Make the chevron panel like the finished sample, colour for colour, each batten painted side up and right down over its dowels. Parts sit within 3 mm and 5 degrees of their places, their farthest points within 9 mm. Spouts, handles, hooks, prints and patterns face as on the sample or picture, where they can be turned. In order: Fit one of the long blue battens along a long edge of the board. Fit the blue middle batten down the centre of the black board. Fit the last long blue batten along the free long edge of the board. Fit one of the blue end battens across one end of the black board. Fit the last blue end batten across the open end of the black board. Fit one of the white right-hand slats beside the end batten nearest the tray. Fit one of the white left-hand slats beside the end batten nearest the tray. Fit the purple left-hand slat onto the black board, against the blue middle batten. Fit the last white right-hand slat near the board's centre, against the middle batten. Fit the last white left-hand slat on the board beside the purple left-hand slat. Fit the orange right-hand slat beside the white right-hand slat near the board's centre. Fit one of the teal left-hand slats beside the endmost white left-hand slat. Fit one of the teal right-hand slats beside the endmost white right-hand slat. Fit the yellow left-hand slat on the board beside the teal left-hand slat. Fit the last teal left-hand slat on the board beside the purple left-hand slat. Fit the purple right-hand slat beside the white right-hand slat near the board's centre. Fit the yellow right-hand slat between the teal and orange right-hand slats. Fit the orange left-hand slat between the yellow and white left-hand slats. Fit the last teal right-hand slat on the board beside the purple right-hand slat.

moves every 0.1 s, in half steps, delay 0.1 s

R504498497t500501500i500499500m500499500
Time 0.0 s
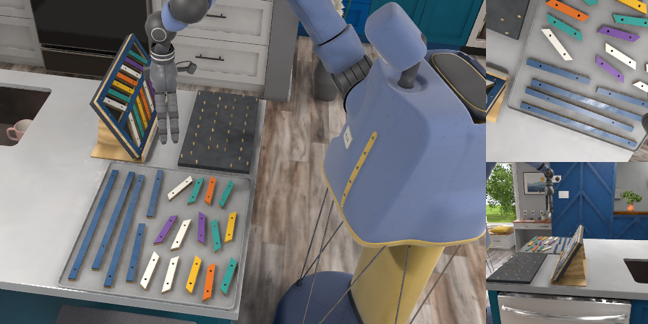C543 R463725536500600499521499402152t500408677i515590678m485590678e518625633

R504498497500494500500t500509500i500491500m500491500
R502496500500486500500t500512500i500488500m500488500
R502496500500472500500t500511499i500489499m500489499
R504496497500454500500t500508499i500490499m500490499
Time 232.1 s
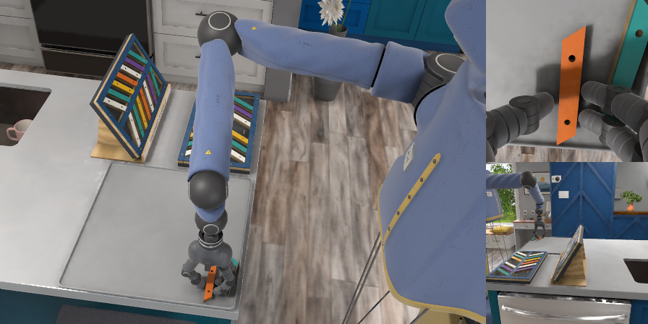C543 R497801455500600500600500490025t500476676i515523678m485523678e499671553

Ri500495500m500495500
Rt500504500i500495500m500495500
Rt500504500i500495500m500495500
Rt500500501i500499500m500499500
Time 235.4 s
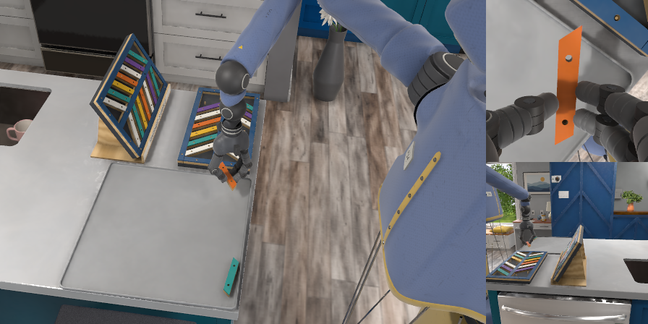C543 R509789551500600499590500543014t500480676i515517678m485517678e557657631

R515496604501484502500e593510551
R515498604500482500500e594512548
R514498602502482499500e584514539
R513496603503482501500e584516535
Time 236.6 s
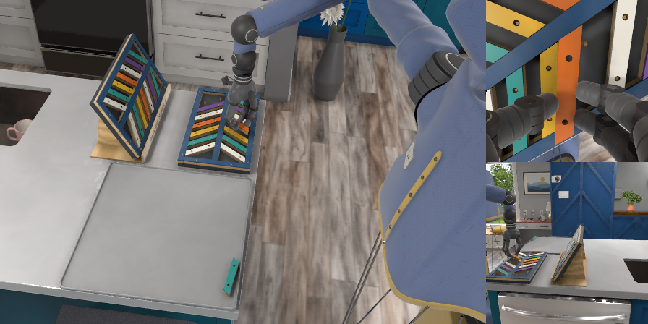C543 R516790617500600499568500573014t500480676i515517678m485517678e610668654

R502508515
R502504503501498502500
hold
hold
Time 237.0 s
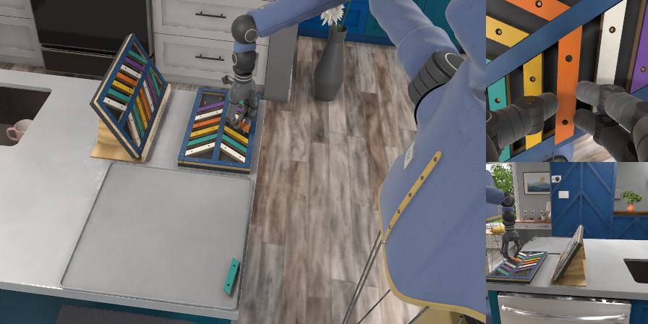C543 R517793621500600500566500575014t500480676i515517678m485517678e612669654

hold
R502502499t500512496m500489496
R503506501
R502508499
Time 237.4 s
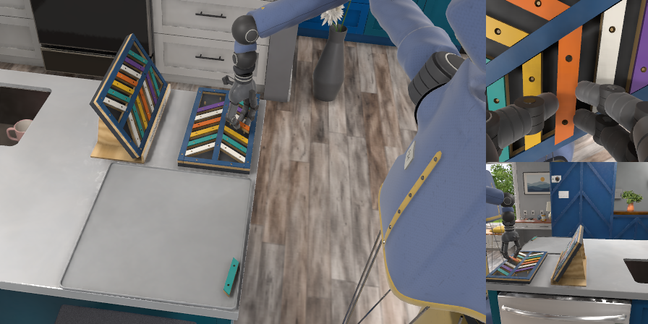C543 R517793621500600500566500575014t500480676i515517678m485517678e612670654

R503506498
R502504496
R502506496
R502508499
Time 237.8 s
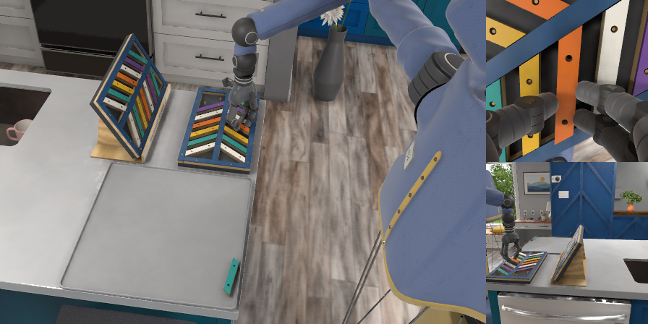C543 R517795621500600500566500575014t500480676i515517678m485517678e612670654

R501508497
R501504497
hold
hold
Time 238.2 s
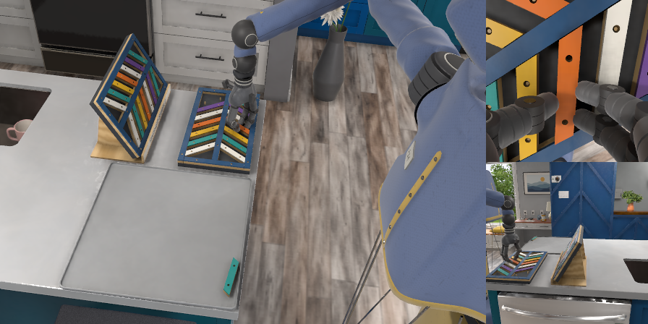C543 R517797621500600500566500575014t500480676i515517678m485517678e611671654

Rt500506498i500495499m500495498
Rt500499500i500499500m500499500
Rt500498500i500502500m500501500
Rt500497500i500503500m500503500
Rt500495500i500504500m500504500
Ri500504500
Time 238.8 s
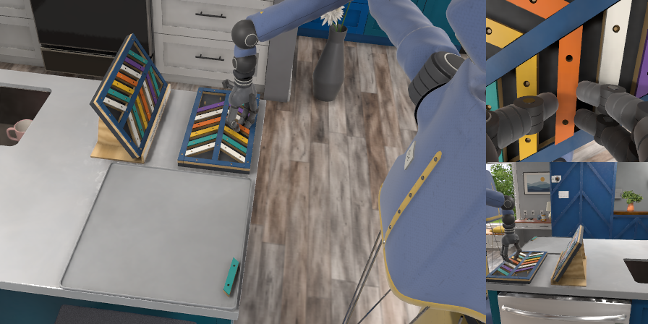C543 R517797621500600500566500575015t500480676i515518678m485518678e611671654

Rt500494501i500504500m500504500
Rt500494502i500505501m500504501
R501488497t500493502i500505501m500505501
R501470497t500492502i500506501
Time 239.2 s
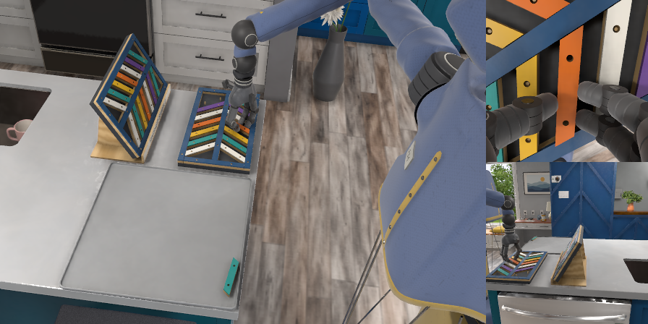C543 R517797621500600500566500575017t500480675i515519677m485519677e611671654

R492464493t500492502i500503501
R473476485t500499500m500501500
R466490485t500503500
R475498489i500499500
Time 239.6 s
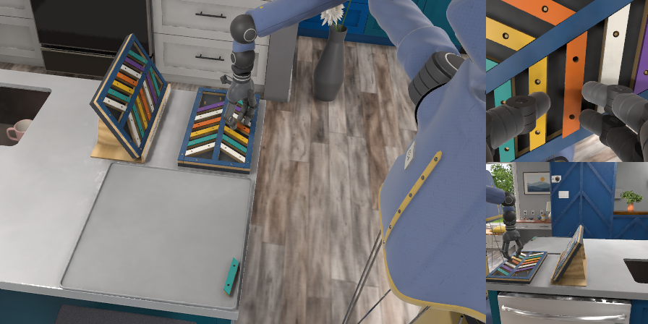C543 R514792620500600500566500575029t500472677i515524678m485524678e609669653

R490504494t500502500
R501512497
R506516499
R503514498
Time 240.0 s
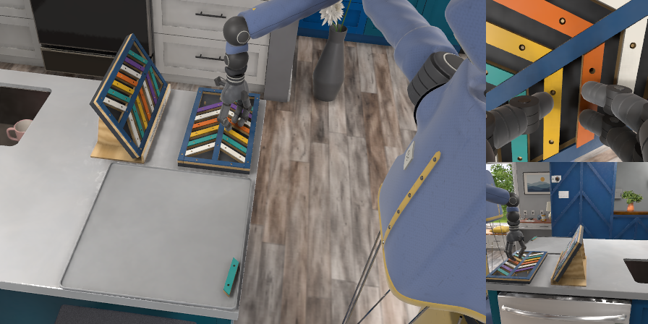C543 R510793619500600500566500575026t500475677i515523678m485524678e605669653

R502508496i500501500
R501508497
Ri500501501m500500501
hold
